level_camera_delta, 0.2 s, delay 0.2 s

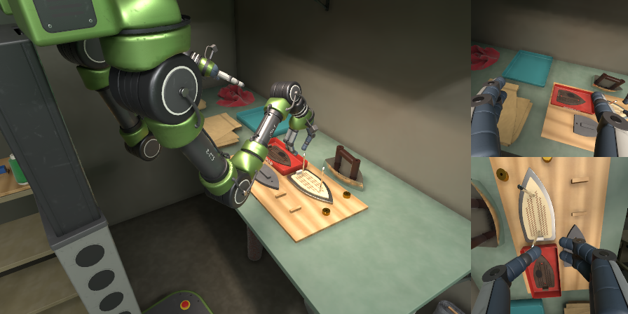R 203 576 918, 0 100 0, -89 0 -45, 27, tips 0 -21 144, 12 23 146, -12 22 146. L -44 387 1140, 65 58 50, 61 -1 -79, 126, tips 0 75 145, 12 -74 147, -12 -74 147. Base. Camera 1646, -2 55 84, 100 4 0

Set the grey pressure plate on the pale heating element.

R412513536500497501503t500497502i500500501m500501501 L500500500500500500500 B500500500
